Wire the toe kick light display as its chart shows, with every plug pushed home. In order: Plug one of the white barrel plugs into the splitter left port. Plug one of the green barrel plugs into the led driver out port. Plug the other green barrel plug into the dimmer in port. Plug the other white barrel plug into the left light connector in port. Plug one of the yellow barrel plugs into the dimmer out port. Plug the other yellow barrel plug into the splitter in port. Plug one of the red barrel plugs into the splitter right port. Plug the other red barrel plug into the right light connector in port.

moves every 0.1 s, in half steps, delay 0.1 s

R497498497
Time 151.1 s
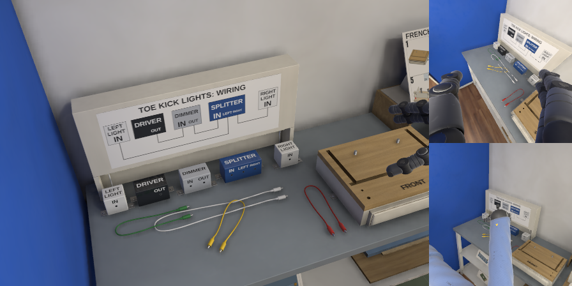C538 R592635424421552533534491594152t500408677i515590678m485590678e746631341

B503499501
B511498505
B522496511
R497500505 B532493515
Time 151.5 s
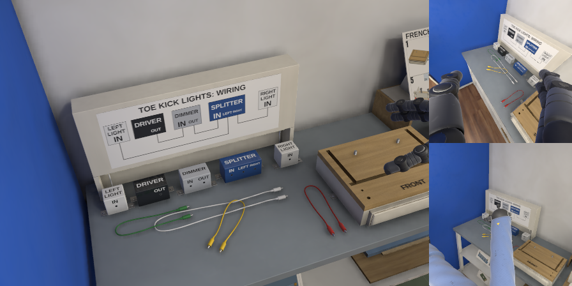C538 R590635427421551533533490594152t500408677i515590678m485590678e745631345

B540491519
B547491523
B552490525
B555489526
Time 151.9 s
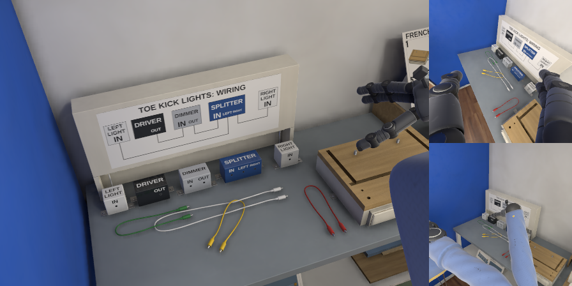C538 R579636448419552527527491596152t500408677i515590678m485590678e739631373

B555490526
B552490524
B546491522
B540492520
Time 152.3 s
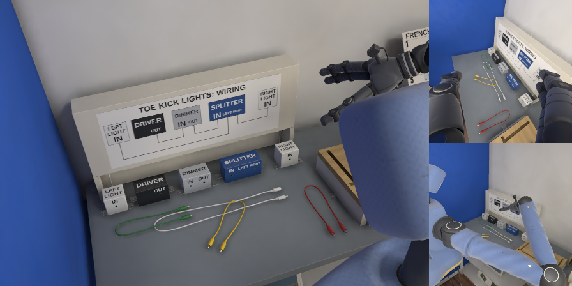C538 R561636476417552520518491598152t500408677i515590678m485590678e726631418

B531493515
B521496510
B510498505
hold
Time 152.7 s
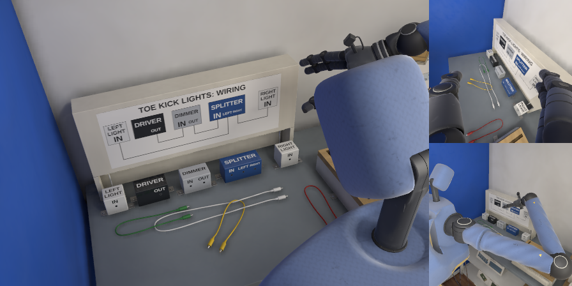C538 R554636485416552518515491598152t500408677i515590678m485590678e721631433

hold
hold
hold
hold
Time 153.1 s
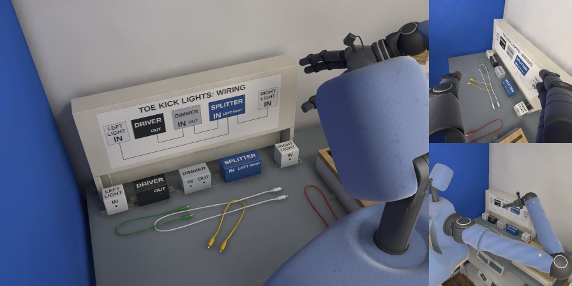C538 R554635485416552518515491598152t500408677i515590678m485590678e720631433

hold
hold
hold
hold
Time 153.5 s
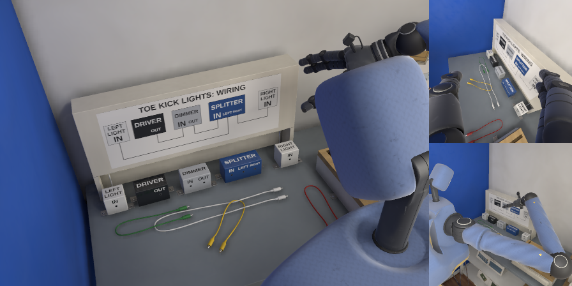C538 R554635485416552518515491598152t500408677i515590678m485590678e721631433

hold
hold
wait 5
R496502499t500502500i500498500m500498500
R494506500t500511500i500489500m500489500
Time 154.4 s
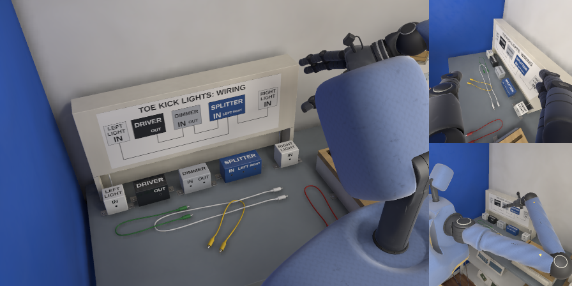C538 R554636485416552518515491598152t500408677i515590678m485590678e720631433

Rt500512500i500488500m500488500
Rt500511499i500489499m500489499
Rt500508499i500490499m500490499
Rt500506500i500489500m500489500
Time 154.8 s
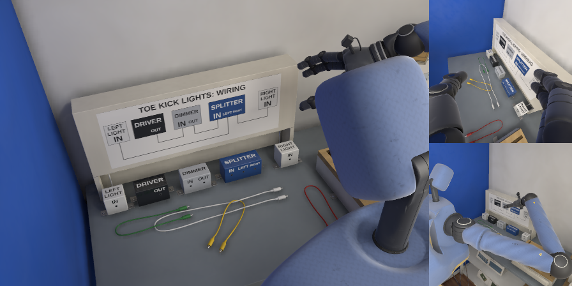C538 R553637485416552518515491598132t500422677i515576678m485576678e720632433

Rt500506500i500488500m500488500
Rt500506500i500488500m500488500
R497496497t500507500i500488500m500488500
Rt500508500i500488500m500488500
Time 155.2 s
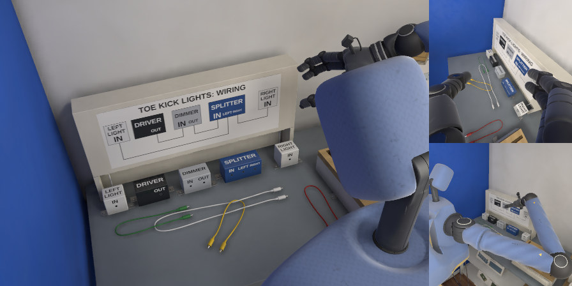C538 R553637485416552518515491598110t500430677i515562678m485562678e720632434

Rt500509500i500488500m500488500
R499496496t500509500i500488497m500488497
Rt500509500i500488492m500488492
Rt500509500i500487486m500487486
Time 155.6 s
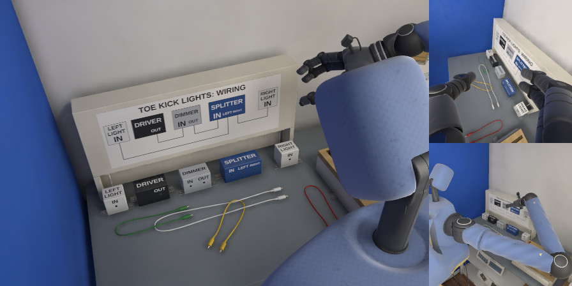C538 R553636485416552518515491598085t500440677i515547676m485547676e720632434

R497498497t500509500i500488485m500488485
R495500497498502499500t500510497i500489490m500489490
R492506500495504497500t500512490i500490495m500490495
R488512502490506495500t500512486i500491499m500491499e493492511
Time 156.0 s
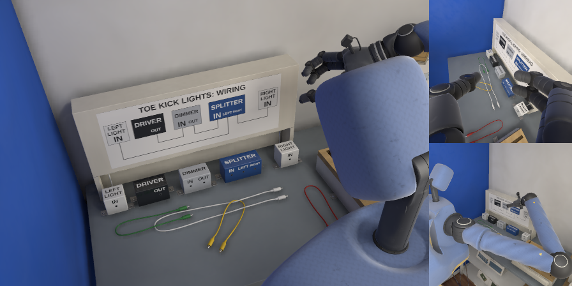C538 R553637485417552518516491598061t500450676i515533661m485533661e720632434

R484520503487510491500t500512485i500495499m500495499e486490523
R480524504484514490500t500510491i500495500m500495500e476490532
R476528505482516489500t500508496e474486537
R478530504483518486500t500506499e466482541
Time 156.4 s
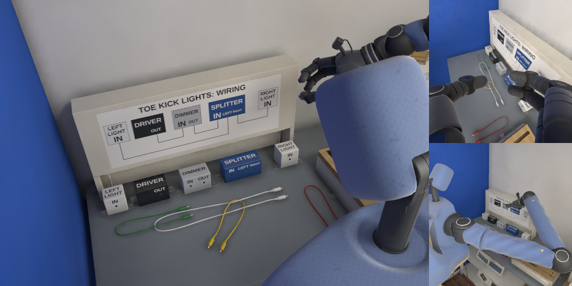C538 R550642487421559519524501597035t500467659i515524660m485524660e714629443

R481528506485522484500t500506500e461476545
R483526507484522482500t500507500e460474547
R486522508489522483500t500504499i500499499m500498499e457472544
R490520507491522484500t500502500i500499500m500499500e461470537
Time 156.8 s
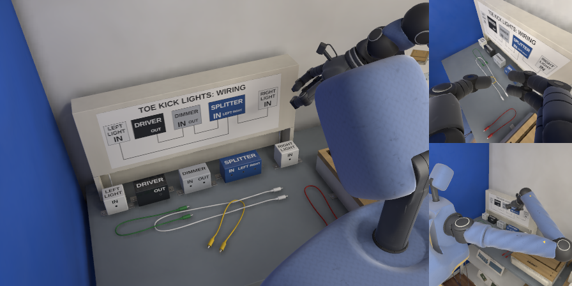C538 R546649489431569521538509592026t500474659i515522660m485522660e706624452

R494514508493522483500t500501499i500498499m500498499e464466534
R498510507495520485500t500504498i500496499m500496499e467470529
R497506505498516488500t500501500i500501500m500501500e473474521
R499502502500512492500
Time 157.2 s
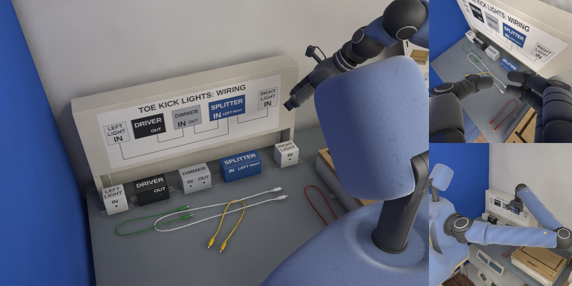C538 R546653492444578528554509584020t500478657i515520659m485520659e696615461

R499500502500508494500
hold
hold
R499496496500500500500
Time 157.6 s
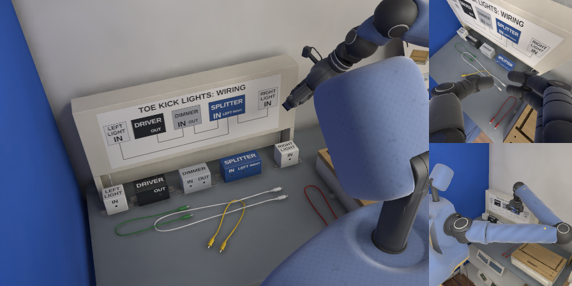C538 R546654493448580530558508581023t500477658i515522660m485522660e694614463

hold
hold
R497504497496506501500
R497514497492512502500
R497524497487524504500
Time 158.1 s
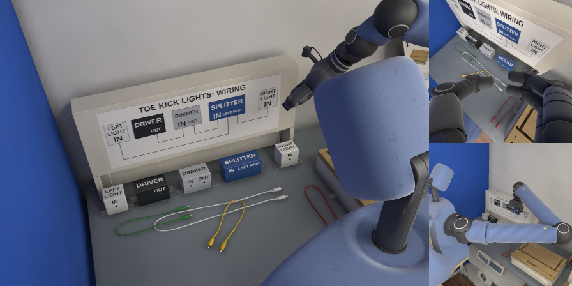C538 R546654493448580530560509580023t500477658i515522660m485522660e693614463

R497530497480536504500
R495534497474546504500e483488513
R495538497471554500500e475460514
R495536497471558500500e466438510
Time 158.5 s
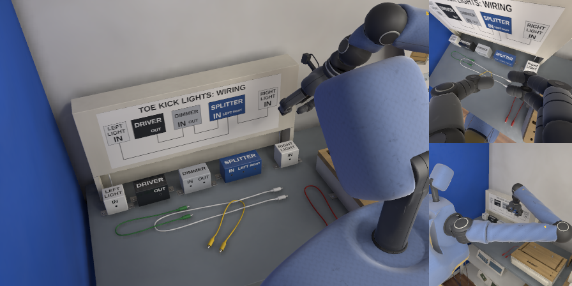C538 R545662493453583531577522559023t500477658i515522660m485522660e690613466

R495532497473560500500e461430510
R497530497475562499500e454422507
R497530497477564499500e451414504
R495528497482564501500e449424505
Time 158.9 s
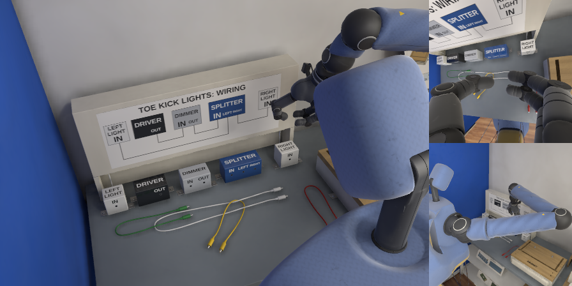C538 R545671493468590531595531506023t500477658i515522660m485522660e677592469

R495526497484564503500e449430503
R497528497485564505500e452448506
R498526499485566506500e456474513
R498526499486566508500e464496519
